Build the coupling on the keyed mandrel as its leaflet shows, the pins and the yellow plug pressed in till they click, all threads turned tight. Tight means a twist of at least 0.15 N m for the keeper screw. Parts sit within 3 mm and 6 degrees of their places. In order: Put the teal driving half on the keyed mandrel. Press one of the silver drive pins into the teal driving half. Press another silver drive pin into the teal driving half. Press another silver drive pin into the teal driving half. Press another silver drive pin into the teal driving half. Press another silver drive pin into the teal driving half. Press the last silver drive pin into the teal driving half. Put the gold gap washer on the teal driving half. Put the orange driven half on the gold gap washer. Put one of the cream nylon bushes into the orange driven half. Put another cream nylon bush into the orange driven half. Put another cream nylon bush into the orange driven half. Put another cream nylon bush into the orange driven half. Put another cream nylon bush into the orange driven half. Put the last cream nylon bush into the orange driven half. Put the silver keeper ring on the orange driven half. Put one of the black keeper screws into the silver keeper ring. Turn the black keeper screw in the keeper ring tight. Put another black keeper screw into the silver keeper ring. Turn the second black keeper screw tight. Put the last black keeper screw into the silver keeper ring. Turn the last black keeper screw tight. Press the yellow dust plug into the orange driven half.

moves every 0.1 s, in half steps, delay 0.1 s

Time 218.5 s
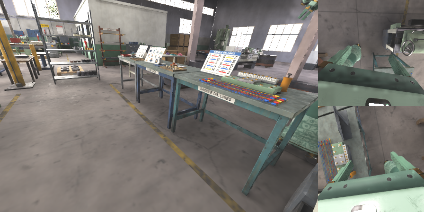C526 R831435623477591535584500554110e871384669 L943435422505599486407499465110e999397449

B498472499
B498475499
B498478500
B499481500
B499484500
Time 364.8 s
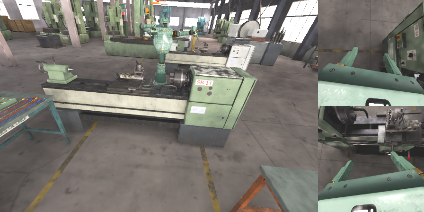C532 R485562870510582443402500482110e425524948 L681561899555582485474500403075e659536977

B499548501
B500548500
B500549500
B500550500
B500550500
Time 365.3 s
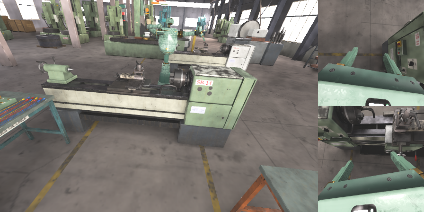C532 R511562868510582443402500482110e451524946 L707561898555582485474500403075e686536975

B500551501
B499552501
B499552500
B500552500
B500552500
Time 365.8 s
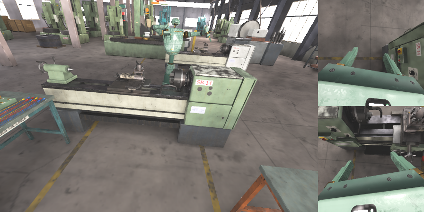C532 R539562866510582443402500482110e479524944 L735561896555582485474500403075e713536973

B500552500
B500552500
B500553501
B499553501
B499553500
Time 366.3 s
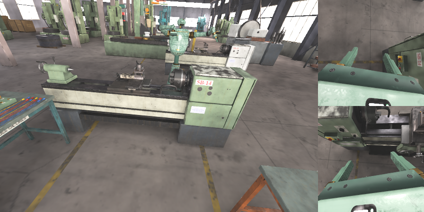C532 R567562863510582443402500482110e507524941 L763561894555582485475500403075e742536971

B500553500
B500552500
B500552500
B500552500
B500552501
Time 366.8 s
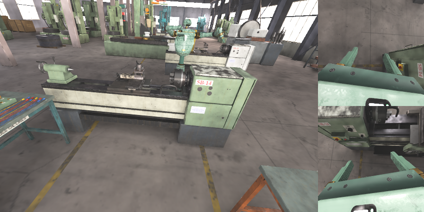C532 R595562861510582443402500482110e536524939 L792561892555582485475500403075e770536969

B500552501
B499552500
B499551500
B500550500
B500550501
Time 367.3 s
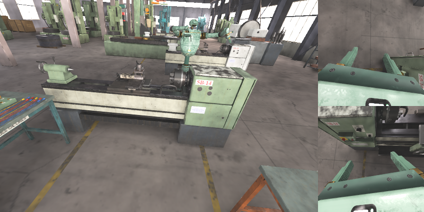C532 R624562859510582444402500482110e564524937 L820561890555582485475500403075e798536967

B500550501
B500549500
B500548500
B499548500
B499547500
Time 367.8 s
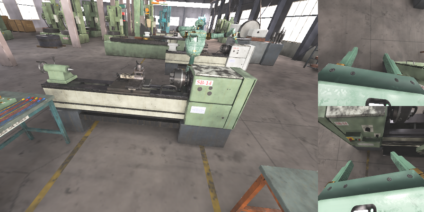C532 R653562857510582444402500482110e596524935 L849561888555582485475500403075e830536965

B500546500
B500545501
B500545501
B500544500
B500542500
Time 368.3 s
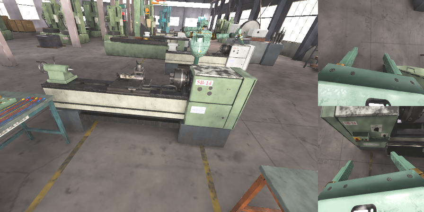C532 R676562855511582444402500481110e616524933 L872561887556582485475500403075e850536964

B500542500
B500541500
B499539500
B499538500
B500538500
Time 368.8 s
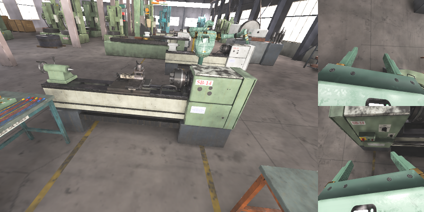C532 R698562854510582444402500481110e638524932 L894561885555582486475500403075e872536962

B500537501
B500535501
B500534500
B500533500
B500531500
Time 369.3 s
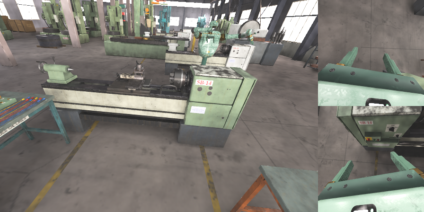C532 R720562852511582444402500481110e661524930 L916561884555582486475500403075e895536961

B500530500
B500528500
B500527500
B500526500
B500525500
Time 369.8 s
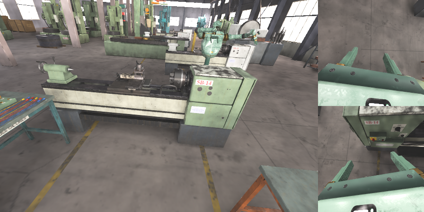C532 R734562851511582444402500481110e673524929 L930561883555582486475500403075e907536960

B499523501
B499521501
B500520500
B500519500
B500517500
